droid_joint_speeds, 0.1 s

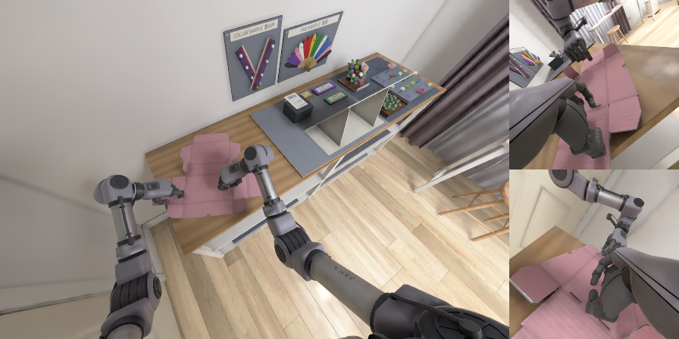R joints 29 -13 80 43 -99 -72, 536 -1 812, 0 29 -96, 0 96 29, 1, tips 16 33 108, 22 55 109, 5 43 75, -11 40 66, -27 38 60. L joints 33 11 76 54 -101 -73, 563 227 800, 1 -11 -99, -12 99 -11, 23, tips 15 -20 109, 23 -73 110, 5 -43 74, -11 -40 66, -27 -37 60. Torso joints 554. Base. Camera 223 -21 1490, 46 -15 -87, -32 -95 0

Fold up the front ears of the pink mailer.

[0.08, 0.05, -0.18, 0.09, 0.00, -0.10, 1.00, 0.000, 0.000, 0.000, -0.001, -0.013, 0.000, 0.000, 0.000, 0.000, 0.000, 0.000, 0.000, 0.000, 0.000, 0.000, 0.02, 0.00, -0.03, -0.01, 0.00, -0.01, 0.76, 0.000, 0.000, 0.000, 0.000, 0.000, 0.000, 0.000, 0.000, 0.000, 0.000, 0.000, 0.000, 0.000, 0.000, 0.000, 0.000, 0.000, 0.000, 0.00]
